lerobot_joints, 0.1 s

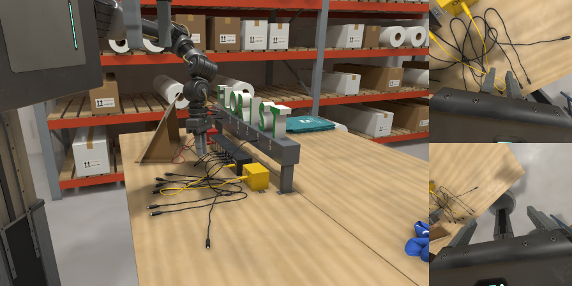R joints 152 7 -126 123 -34 40 -154, 380 -76 534, 0 0 -100, 0 -100 0, 110. L joints 66 74 -99 125 -57 -22 121, 334 406 167, 9 -11 -99, -20 -98 9, 23. Torso joints 917. Base. Camera 580 -557 530, -19 93 -32, 98 20 -1
{"right_j1.pos": 152.5, "right_j2.pos": 6.7, "right_j3.pos": -126.1, "right_j4.pos": 122.9, "right_j5.pos": -34.4, "right_j6.pos": 39.6, "right_j7.pos": -154.0, "right_grip.pos": 100, "left_j1.pos": 65.6, "left_j2.pos": 74.3, "left_j3.pos": -99.1, "left_j4.pos": 124.6, "left_j5.pos": -56.9, "left_j6.pos": -22.2, "left_j7.pos": 121.0, "left_grip.pos": 21, "t1.pos": 917.2, "forward.pos": 0.0, "left.pos": 0.0, "turn_left.pos": 0.0}

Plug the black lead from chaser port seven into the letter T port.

{"right_j1.pos": 152.5, "right_j2.pos": 6.8, "right_j3.pos": -126.0, "right_j4.pos": 123.0, "right_j5.pos": -34.4, "right_j6.pos": 39.6, "right_j7.pos": -154.0, "right_grip.pos": 100, "left_j1.pos": 65.9, "left_j2.pos": 65.3, "left_j3.pos": -97.6, "left_j4.pos": 125.0, "left_j5.pos": -58.4, "left_j6.pos": -23.3, "left_j7.pos": 113.7, "left_grip.pos": 21, "t1.pos": 917.2, "forward.pos": 0.2, "left.pos": 0.0, "turn_left.pos": 0.0}
